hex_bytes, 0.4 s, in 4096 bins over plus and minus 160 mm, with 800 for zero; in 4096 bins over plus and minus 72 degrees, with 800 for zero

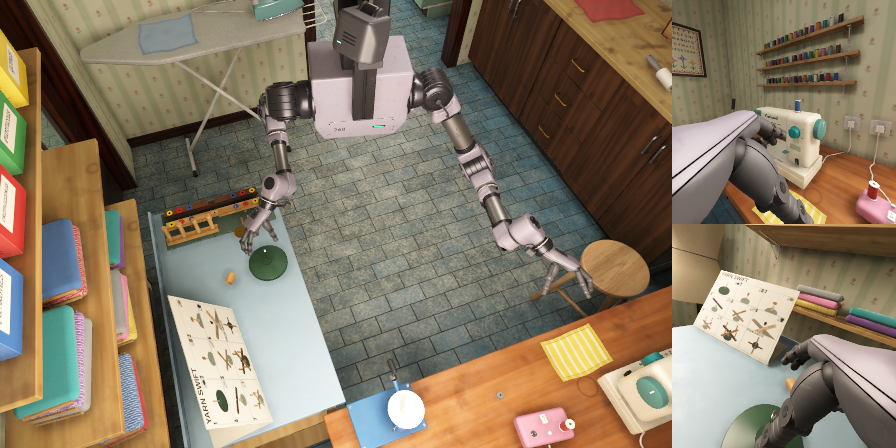R -282 1426 832, 9 90 -43, -80 -19 -57, 96, tips 15 -11 123, 25 101 125, 5 104 125, -11 40 66, -27 37 59. L 669 1279 578, 12 71 -69, -92 35 20, 96, tips 15 12 123, 26 -105 124, 5 -106 125, -16 -106 122, -40 -102 103. Base. Camera 1573, -1 84 54, 100 1 0

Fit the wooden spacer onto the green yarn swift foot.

970A2CA3B8907BD69E4FE8028AD8047F176C7FF8007497FF800800800800800800800800800800800800000800800800800800800800800800800800800800800800800800800
